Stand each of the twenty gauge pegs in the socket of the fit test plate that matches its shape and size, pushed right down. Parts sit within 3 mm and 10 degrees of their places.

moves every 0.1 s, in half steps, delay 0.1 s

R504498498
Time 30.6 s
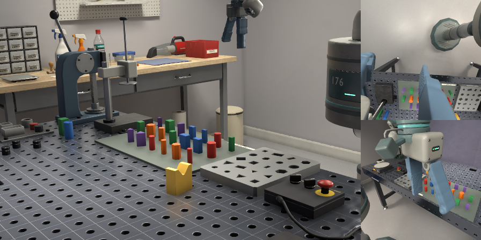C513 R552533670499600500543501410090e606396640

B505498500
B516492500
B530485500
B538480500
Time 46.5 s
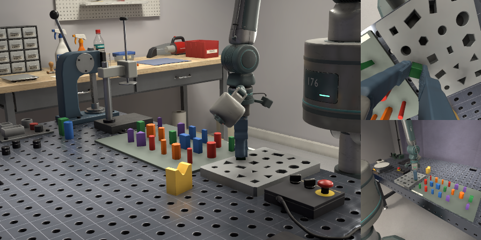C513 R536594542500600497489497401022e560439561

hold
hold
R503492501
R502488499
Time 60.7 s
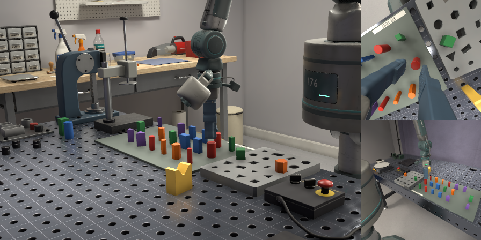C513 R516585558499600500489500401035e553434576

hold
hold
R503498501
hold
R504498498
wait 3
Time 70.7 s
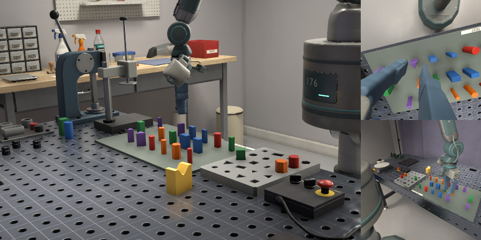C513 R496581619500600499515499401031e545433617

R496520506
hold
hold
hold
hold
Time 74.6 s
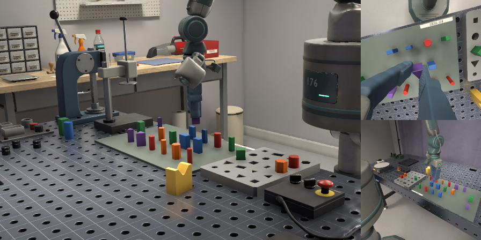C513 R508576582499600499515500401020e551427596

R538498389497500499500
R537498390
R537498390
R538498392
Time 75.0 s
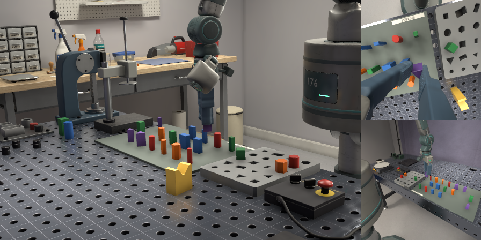C513 R515576559500600499515499401020e556427581

R539498391
R537498390496500500500
R537498390
R538498392
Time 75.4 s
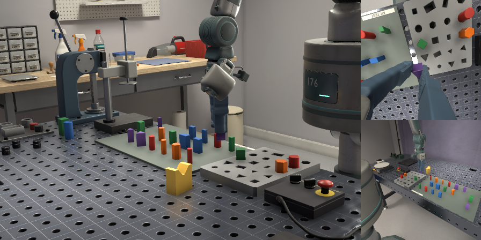C513 R524576534500600498515498401020e564430564

R537504394
R534514398
R528530417
R518546446
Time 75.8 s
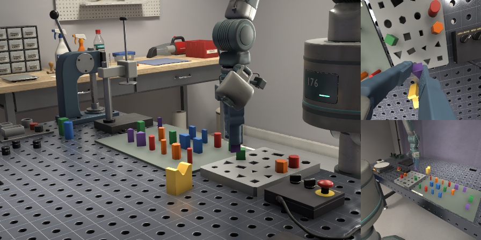C513 R530578515500600498515498401020e568434555

R510548475
R504538494
R501520502
R500508504498500501500
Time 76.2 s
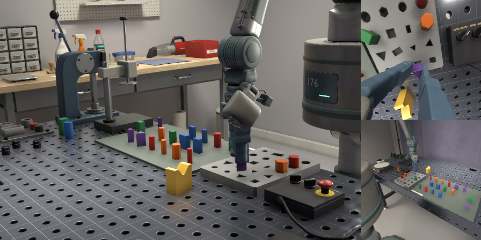C513 R532587509500600497515497401020e569442549

hold
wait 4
R501496506
hold
hold
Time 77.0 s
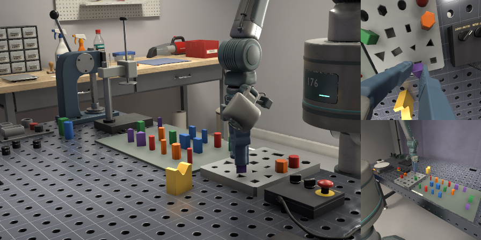C513 R532588510500600497515497401020e568443549

hold
R499504503
R501510502
R501512502503502501500
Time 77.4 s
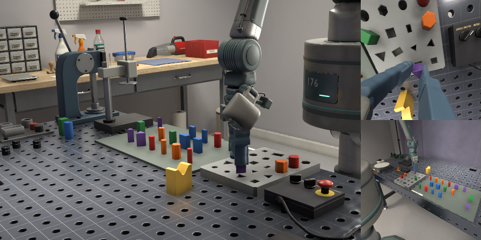C513 R531588510500600497515497401020e568443549

R501512502
R502514504500500500500
R502516504
R500518504
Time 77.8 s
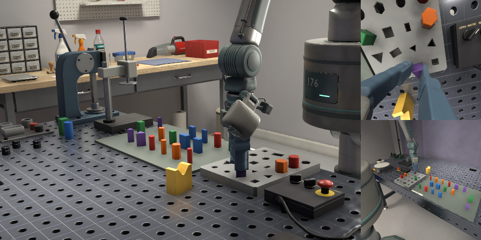C513 R531592510500600498514498401020e567446548

R502516504
R502510504
hold
hold
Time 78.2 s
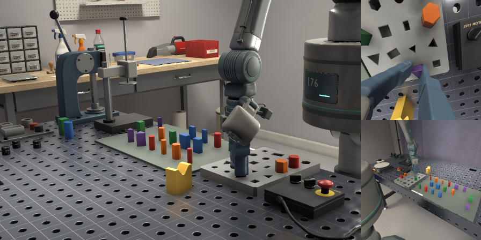C513 R531594510500600497514497401020e567449547

R502500504500500500510
R502500504500500500506
hold
hold
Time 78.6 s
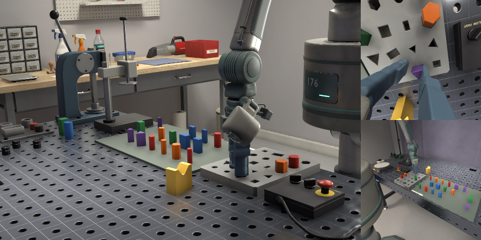C513 R532595510500600497514497401029e567449547

R501496502
R500492500
R501482497
R502466499
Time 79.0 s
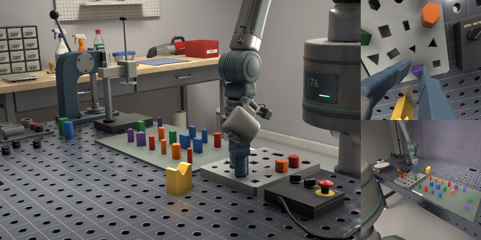C513 R531594510500600497514497401026e567448547

R501448502
R499432503
R487430518
R467440546
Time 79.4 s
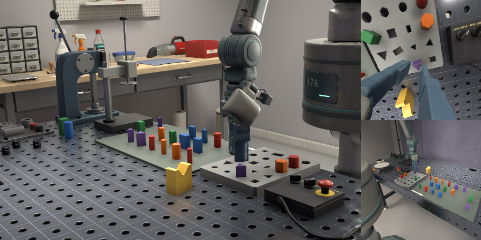C513 R531583509499600497514497401026e569442549

R445458574
R433476589502500499500
R428490594
R428496594
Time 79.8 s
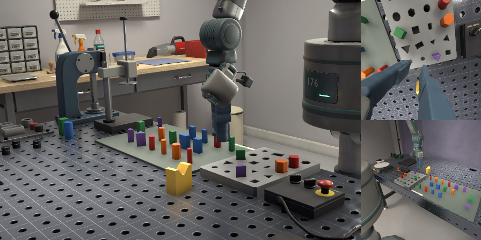C513 R520576524500600498514498401026e565434559

R431498595
R431498595
R428498594
R428498594
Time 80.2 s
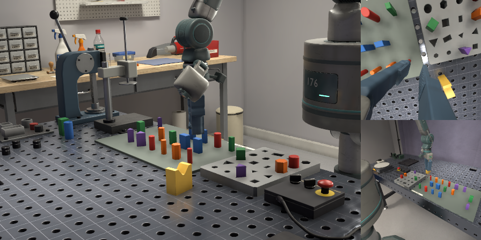C513 R505576543500600498514498401026e556435570

R428498594
R430498593
R428496594
R430498593503500501500
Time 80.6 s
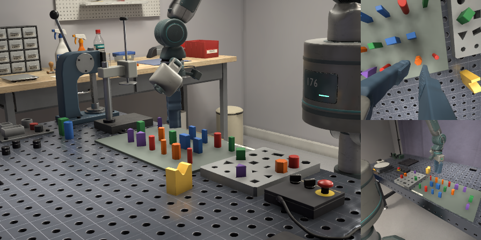C513 R490576562500600498514498401026e549438583

R430498593
R429498591
R430498593
R429498591
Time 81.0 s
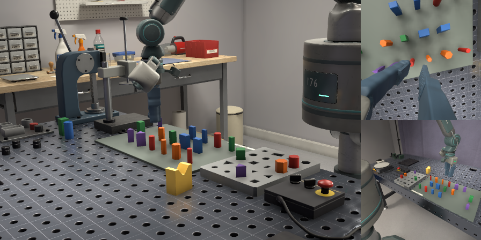C513 R475576581500600499514499401026e542444595

R431500590
R432504588
R441514579504500503500
R453526564
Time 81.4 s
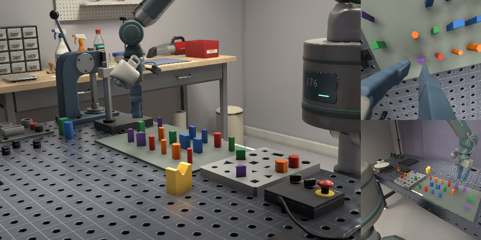C513 R461577600500600499514499401026e537454606

R470532539
R485530519
R496520506
hold
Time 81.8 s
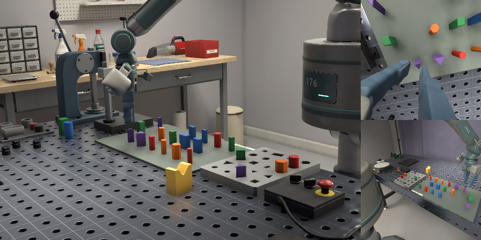C513 R455584607500600500514500401026e534465611

hold
hold
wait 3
R505496497
R504496496
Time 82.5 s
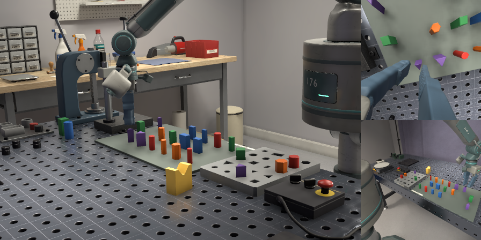C513 R455584607499600500514500401026e534466611

R504496496
hold
hold
R504508500
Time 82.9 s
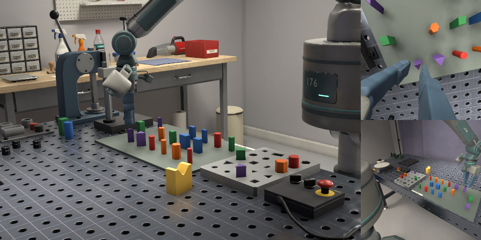C513 R455584607499600500514500401026e534465610

R504520500500502500500
R504532500
R502534499
R504530498
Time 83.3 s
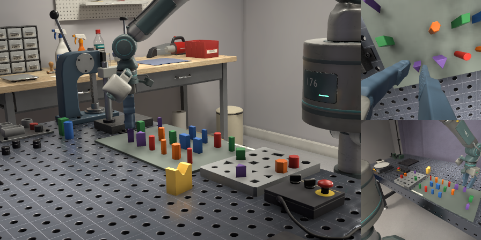C513 R455588607499600500513500401026e533469610

R504520498
R503510501
R503504505
hold
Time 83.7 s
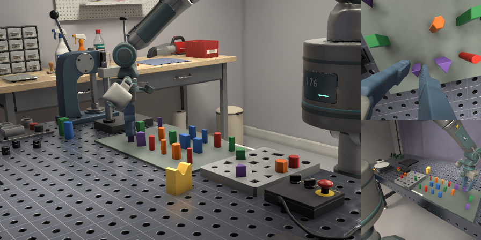C513 R455594607500600500513500401026e533473610

hold
hold
R502496499500500500474
hold
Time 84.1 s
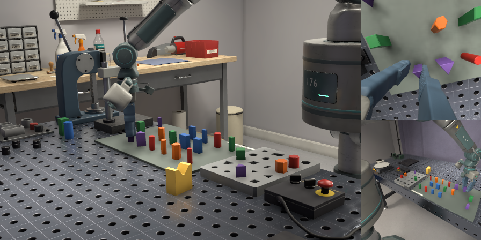C513 R455594607499600500513500401026e533474611

hold
hold
hold
R504496498
R504488498
